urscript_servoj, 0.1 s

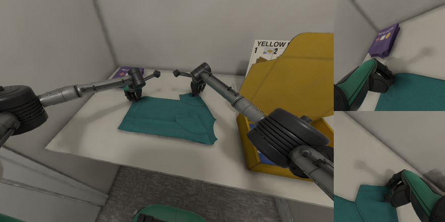R joints 76 -2 -61 38 27 -60 46, 718 -12 16, 2 -1 -100, 100 -7 2, 21, tips 15 33 124, 20 69 125, 4 69 126, -13 64 121, -27 66 110. L joints 82 45 -87 85 40 -80 94, 619 288 16, 2 2 -100, -70 -71 -3, 0, tips 18 -44 122, 23 -56 126, 5 -51 123, -12 -49 122, -27 -51 109. Torso joints 221. Base. Head 11 39. Camera 148 17 470, 66 15 -74, 20 -98 -3
servoj([1.3199, -0.0352, -1.0728, 0.6605, 0.4652, -1.0404, 0.8031]) # right
rq_move(198) # right
set_thumb([0.015, 0.033, 0.124]) # right
set_index([0.020, 0.069, 0.125]) # right
set_middle([0.004, 0.069, 0.126]) # right
set_ring([-0.013, 0.064, 0.121]) # right
set_little([-0.027, 0.066, 0.110]) # right
servoj([1.4254, 0.7933, -1.5263, 1.4919, 0.6895, -1.3887, 1.6338]) # left
rq_move(255) # left
set_thumb([0.018, -0.044, 0.122]) # left
set_index([0.023, -0.056, 0.126]) # left
set_middle([0.005, -0.051, 0.123]) # left
set_ring([-0.012, -0.049, 0.122]) # left
set_little([-0.027, -0.051, 0.109]) # left
set_torso([0.221])
set_base([0.000, 0.000, 0.0000])
set_head([0.1998, 0.6791])

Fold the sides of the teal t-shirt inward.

servoj([1.3446, -0.0413, -1.1066, 0.6309, 0.5065, -1.0263, 0.8019]) # right
rq_move(161) # right
set_thumb([0.015, 0.020, 0.125]) # right
set_index([0.020, 0.075, 0.125]) # right
set_middle([0.004, 0.071, 0.126]) # right
set_ring([-0.013, 0.070, 0.121]) # right
set_little([-0.027, 0.072, 0.110]) # right
servoj([1.4232, 0.7912, -1.5274, 1.4879, 0.6909, -1.3861, 1.6326]) # left
set_thumb([0.020, -0.074, 0.105]) # left
set_index([0.019, -0.033, 0.115]) # left
set_middle([0.005, -0.044, 0.120]) # left
set_base([0.000, 0.000, -0.0002])
